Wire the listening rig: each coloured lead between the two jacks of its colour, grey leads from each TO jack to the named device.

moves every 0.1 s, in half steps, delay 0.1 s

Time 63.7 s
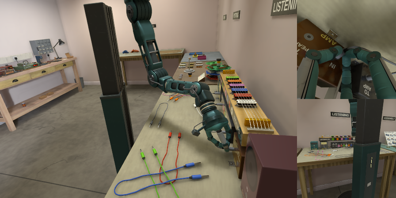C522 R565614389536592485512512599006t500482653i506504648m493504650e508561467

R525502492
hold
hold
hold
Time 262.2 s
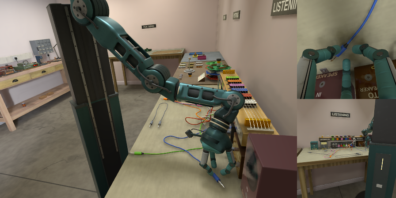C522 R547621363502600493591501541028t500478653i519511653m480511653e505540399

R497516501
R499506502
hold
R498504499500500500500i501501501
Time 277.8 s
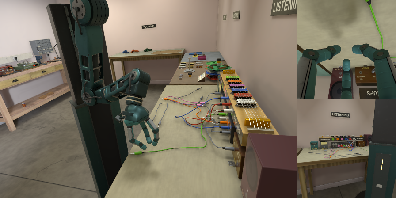C522 R486601378525595479587487547029t500478653i519511652m480512652e436564434

R440520445506530513500
R465510466504518509500
hold
R498500496
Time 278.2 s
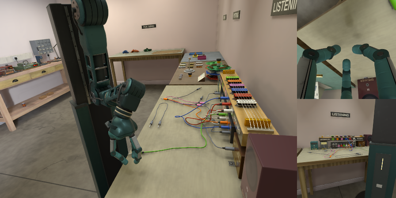C522 R474604368514597480595493529029t500478653i519511652m480512652e441565433

hold
R500500500
B499500502
B497500506
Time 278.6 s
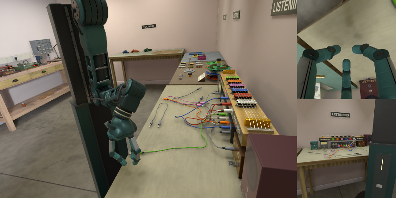C522 R474604368513597479595493529029t500478653i519511652m480512652e441565433

B494500514
B490500522
B487500530
B483499536
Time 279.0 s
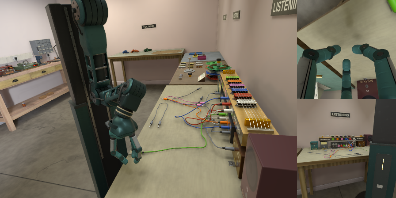C522 R475604372514597480594493533029t500478653i519511652m480512652e439565436

R500500503 B480499543
B477499549
B475499555
B472498561
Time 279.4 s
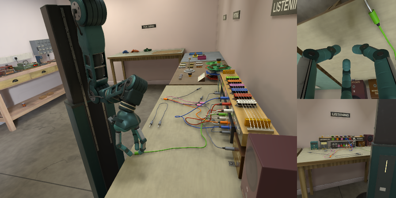C522 R478604384516597482589493545029t500478653i519511652m480512652e434565443

B470498567
B467498571
B465498574
B463497579
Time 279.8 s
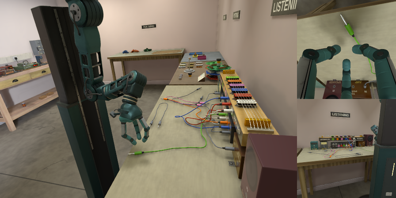C522 R480604403519597485579494561029t500478653i519511652m480512652e424565452

B462497583
B461497585
R500500500 B461497586
B460496588
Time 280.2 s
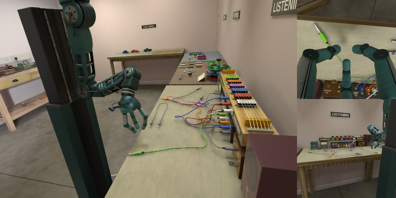C522 R477604425522597490562494578029t500478653i519511652m480512652e411565460

B459496588
B459496587
B460496586
B460496586
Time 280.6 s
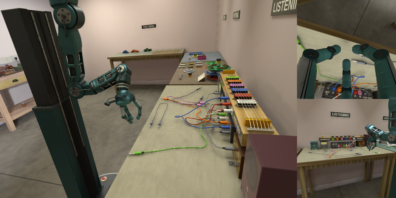C522 R467604448524597496540494592029t500478653i519511652m480512652e395565465

B461496583
B462497580
B464497577
B465497574
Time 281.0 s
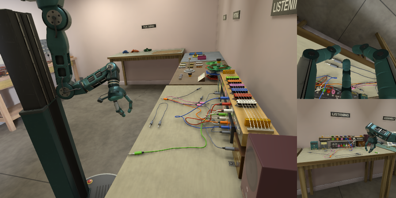C522 R453604467524597502517494598029t500478653i519511652m480512652e379565466

B467497571
B470497565
B473498560
B475498553
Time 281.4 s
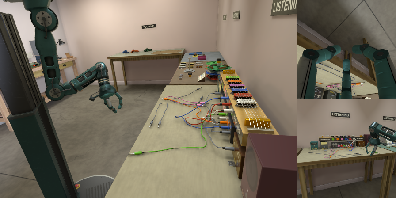C522 R438604479523597507496493600029t500478653i519511652m480512652e367565463

R503500499 B477498547
B480498542
B484498535
B487499528
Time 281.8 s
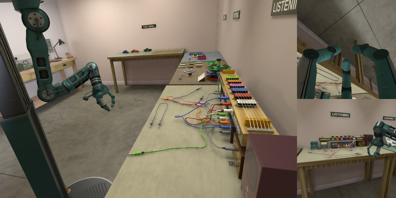C522 R427604486522597510483493598029t500478653i519511652m480512652e359565461

B491499521
B494499514
R503500499 B498499508
B502499503
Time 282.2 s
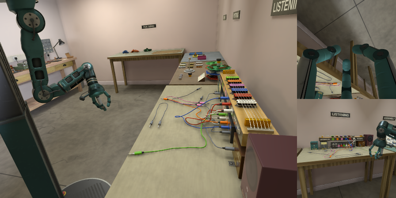C522 R423604488522597512478493597029t500478653i519511652m480512652e356565459

B509499499
B517499496
B526499494
B534499494
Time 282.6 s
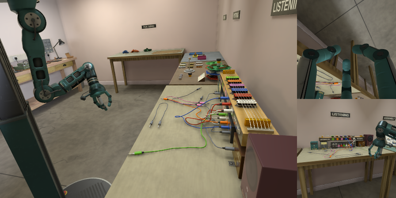C522 R427604488522597511480493598029t500478653i519511652m480512652e361565462

B541499493
B548499490
B554499487
B559499484
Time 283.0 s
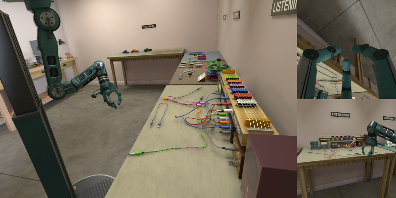C522 R444604493522597510485493599029t500478653i519511652m480512652e378565471

B563500481
B567500479
B571499475
B574499472
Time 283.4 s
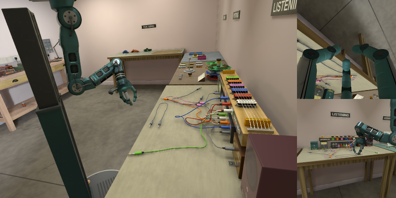C522 R469604500523597508491493599029t500478653i519511652m480512652e403565483

B575499473
B575500473
B575499471
B574499469
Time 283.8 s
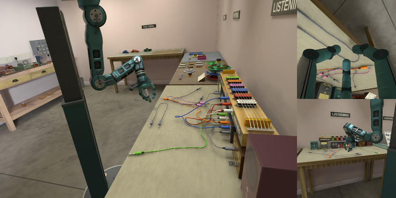C522 R500604505523597507500493600029t500478653i519511652m480512652e432565493

B571499469
B568499472
R498500498 B564499472
B560499474
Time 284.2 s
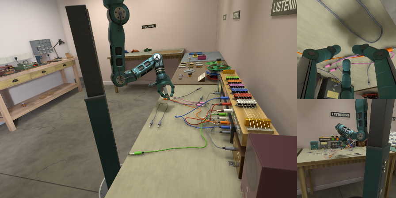C522 R529604507524597504508493599029t500478653i519511652m480512652e460565501

B554499477
B548500480
B541500483
B534500485
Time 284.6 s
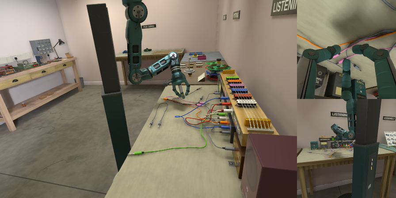C522 R550604507524597503514493599029t500478653i519511652m480512652e479565505

B527500487
B519500491
B510500495
hold
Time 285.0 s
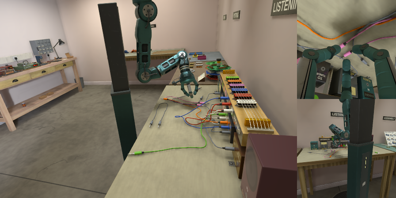C522 R560604506524597502517493598029t500478653i519511652m480512652e487565506

hold
R506516501497502506500
R524538504495504514500
R546566506492506523500
